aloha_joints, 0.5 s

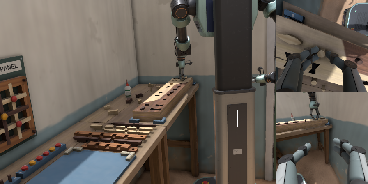R joints -32 24 87 129 -50 -36, 335 -215 75, 65 73 -21, 75 -67 0, 58, tips 0 -38 146, 12 37 147, -12 37 147. L joints 34 -6 56 -5 -88 0, 593 177 77, 2 -1 -100, -100 6 -2, 16, tips 0 18 145, 12 -17 147, -12 -15 147. Torso joints 863. Base. Camera -1608 460 534, 97 3 -23, 1 -100 -9
[0.590, -0.110, 0.970, -0.084, -1.542, 0.001, 0.13, 0.000, 0.018, 0.145, 0.012, -0.017, 0.147, -0.012, -0.015, 0.147, -0.563, 0.413, 1.519, 2.249, -0.879, -0.623, 0.46, 0.000, -0.038, 0.146, 0.012, 0.037, 0.147, -0.012, 0.037, 0.147, 0.863, 0.000, 0.000, 0.000]

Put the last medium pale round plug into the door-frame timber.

[0.674, -0.108, 0.870, -0.076, -1.526, 0.008, 0.18, 0.000, 0.021, 0.145, 0.012, -0.020, 0.147, -0.012, -0.020, 0.147, -0.563, 0.413, 1.520, 2.248, -0.879, -0.622, 0.46, 0.000, -0.038, 0.146, 0.012, 0.037, 0.147, -0.012, 0.037, 0.147, 0.863, 0.000, 0.000, 0.000]
